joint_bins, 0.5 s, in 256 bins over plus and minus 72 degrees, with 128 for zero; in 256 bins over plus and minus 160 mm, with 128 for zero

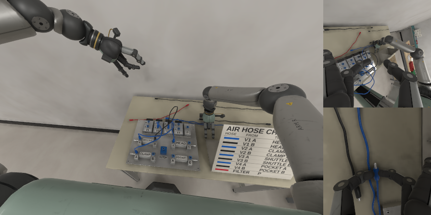R joints 88 21 -128 66 -66 8 -39, 585 -290 855, -8 -24 -97, -100 7 7, 7, tips 0 -15 129, 23 103 129, 0 9 131, -23 102 129. L joints 138 60 -125 107 -32 41 -123, 563 153 1323, 21 -76 -61, -39 -64 67, 29, tips 0 24 145, 23 -101 130, 0 -22 147, -23 -102 129. Torso joints 831. Base. Head 6 49. Camera 133 9 1554, 65 7 -76, 10 -99 0

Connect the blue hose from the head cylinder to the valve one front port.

129 129 128 130 127 128 128 0 128 130 126 128 124 132 128 123 125 128 122 133 128 128 128 128 128 128 128 60 128 128 128 128 128 128 128 128 128 128 128 128 128 128 128 128 128 128
